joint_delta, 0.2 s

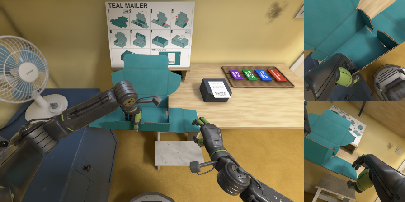R joints -13 50 -35 136 -39 -51 87, 388 -186 888, 59 17 -79, 81 -8 58, 45, tips 15 17 124, 24 77 125, 7 77 125, -10 40 66, -21 39 59. L joints 52 26 -63 106 50 -101 62, 408 66 879, -45 2 -89, -89 6 45, 7, tips 15 -34 124, 21 -55 124, 4 -58 123, -13 -56 122, -28 -58 109. Torso joints 444. Base. Head 0 49. Camera 100 -1 1410, 66 0 -75, 0 -100 0

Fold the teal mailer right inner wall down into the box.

R456445503458325514537499t500500500i500499500m500501500r500500499l499500500 L494500496495505501496501t500498500i500499501m500496502r500500500l500500500 B500500500
